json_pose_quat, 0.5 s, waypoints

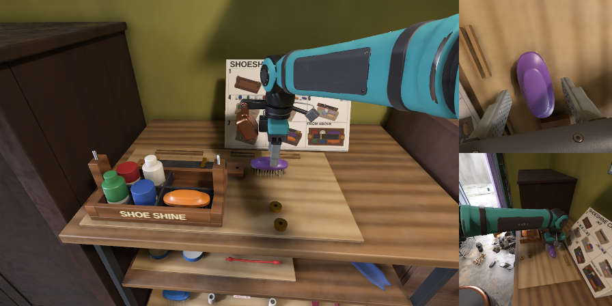R 652 466 872, 0 0 -100, -95 -30 0, 66. Camera 98 366 1245, 77 32 -55, 38 -92 -1
{"arm": {"position": [0.652, 0.466, 0.872], "rotation": [0.001, -0.807, 0.590, 0.001], "gripper": 0.066}}

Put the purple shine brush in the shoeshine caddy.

{"arm": {"position": [0.653, 0.466, 0.852], "rotation": [-0.001, -0.807, 0.590, -0.001]}}
